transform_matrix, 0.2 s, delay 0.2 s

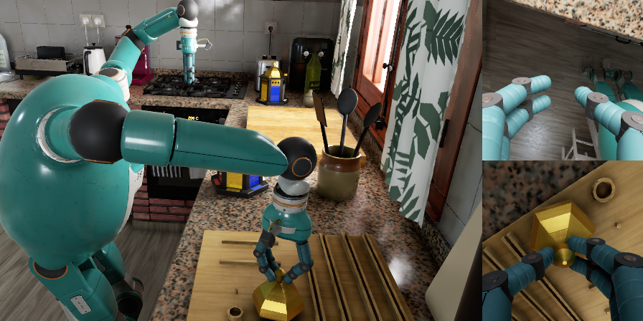R 463 -505 97, -2 1 -100, -80 59 3, 11, tips 0 -15 145, 12 13 146, -12 13 146. L 299 369 281, 0 0 -100, 1 -100 0, 24, tips 0 21 146, 12 -20 146, -12 -20 147. Base. Camera 302 -1084 580, 12 91 -40, 99 -12 3
right matrix: -0.595 -0.804 -0.024 0.463 -0.804 0.595 0.011 -0.505 0.006 0.026 -1.000 0.097; gripper: 0.011; thumb: 0.000 -0.015 0.145; index: 0.012 0.013 0.146; middle: -0.012 0.013 0.146
left matrix: 1.000 0.011 0.000 0.299 0.011 -1.000 0.003 0.369 0.000 -0.003 -1.000 0.281; gripper: 0.024; thumb: 0.000 0.021 0.146; index: 0.012 -0.020 0.146; middle: -0.012 -0.020 0.147
base: 0.000 0.000 0.000

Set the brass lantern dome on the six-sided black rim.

right matrix: -0.594 -0.804 -0.024 0.462 -0.804 0.594 0.011 -0.429 0.006 0.026 -1.000 0.141; gripper: 0.000; thumb: 0.000 0.002 0.136; index: 0.012 -0.001 0.141; middle: -0.012 -0.001 0.140
left matrix: 1.000 0.011 0.000 0.299 0.011 -1.000 0.003 0.370 0.000 -0.003 -1.000 0.281; middle: -0.012 -0.019 0.146
